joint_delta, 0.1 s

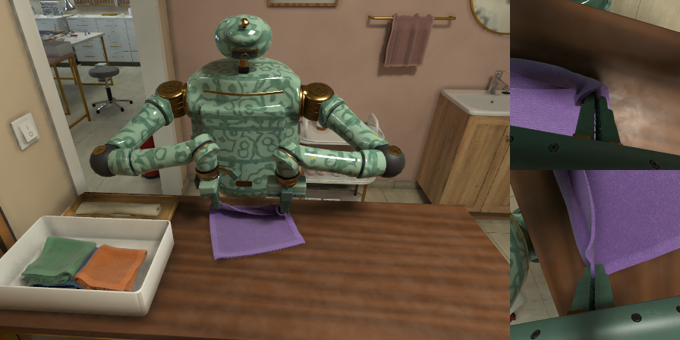R joints 78 31 -78 127 124 -117 44, 320 -71 62, -16 10 -98, 99 1 -16, 3. L joints 77 41 -78 131 128 -123 -49, 325 143 54, -17 0 -99, -1 100 0, 4. Torso joints 295. Base. Camera 1153 99 686, -86 -5 -51, -6 100 0

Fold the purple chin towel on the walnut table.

R495497494479535507487512 L495499496481531507484511 B500500500
